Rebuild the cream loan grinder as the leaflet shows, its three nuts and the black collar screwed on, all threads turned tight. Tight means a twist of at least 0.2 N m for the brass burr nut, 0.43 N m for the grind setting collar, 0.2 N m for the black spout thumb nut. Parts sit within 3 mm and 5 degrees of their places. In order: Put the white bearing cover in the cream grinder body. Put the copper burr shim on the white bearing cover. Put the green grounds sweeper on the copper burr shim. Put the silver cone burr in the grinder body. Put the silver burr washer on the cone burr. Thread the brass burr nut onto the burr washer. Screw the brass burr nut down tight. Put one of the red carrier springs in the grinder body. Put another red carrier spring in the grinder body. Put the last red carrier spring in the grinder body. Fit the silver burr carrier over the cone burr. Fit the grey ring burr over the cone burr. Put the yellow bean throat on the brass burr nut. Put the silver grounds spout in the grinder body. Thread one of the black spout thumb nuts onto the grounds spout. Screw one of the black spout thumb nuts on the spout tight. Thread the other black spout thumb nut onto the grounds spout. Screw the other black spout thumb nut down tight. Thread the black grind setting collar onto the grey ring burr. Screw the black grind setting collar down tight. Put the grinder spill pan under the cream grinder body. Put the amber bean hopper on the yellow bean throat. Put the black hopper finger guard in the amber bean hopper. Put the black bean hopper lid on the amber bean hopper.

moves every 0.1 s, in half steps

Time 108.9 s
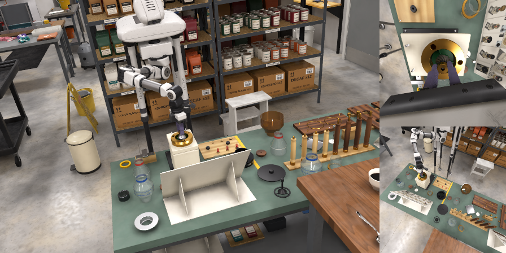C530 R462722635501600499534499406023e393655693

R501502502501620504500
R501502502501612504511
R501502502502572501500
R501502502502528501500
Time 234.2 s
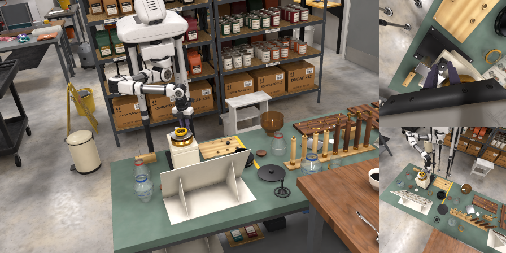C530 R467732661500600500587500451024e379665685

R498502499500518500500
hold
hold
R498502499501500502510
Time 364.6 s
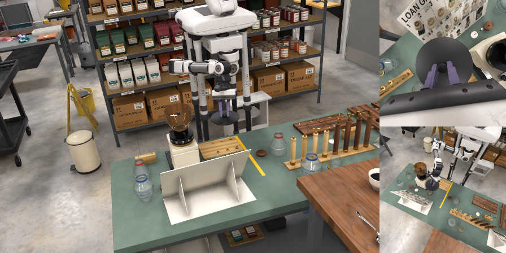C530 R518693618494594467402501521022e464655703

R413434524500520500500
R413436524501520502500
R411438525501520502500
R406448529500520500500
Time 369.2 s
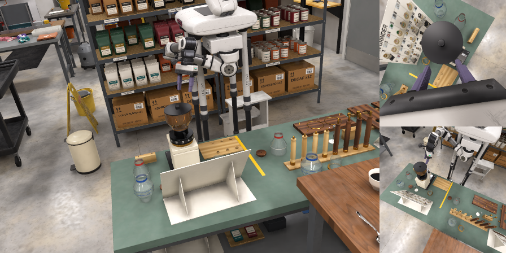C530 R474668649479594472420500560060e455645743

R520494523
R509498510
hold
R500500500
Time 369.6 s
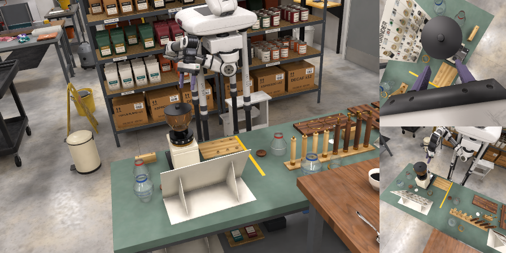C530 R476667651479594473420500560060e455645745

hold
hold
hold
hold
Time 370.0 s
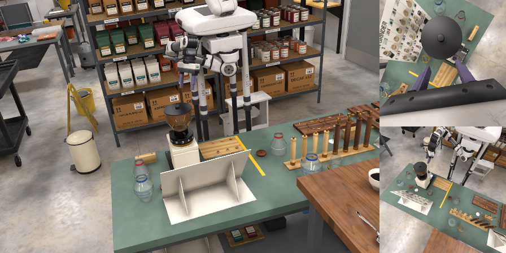C530 R476667651479594473420500560060e455645745

hold
hold
hold
hold
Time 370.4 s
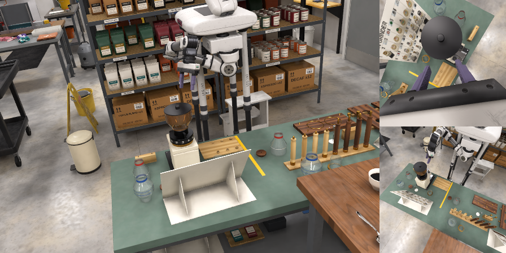C530 R476667651479594473420500560060e455645745

done
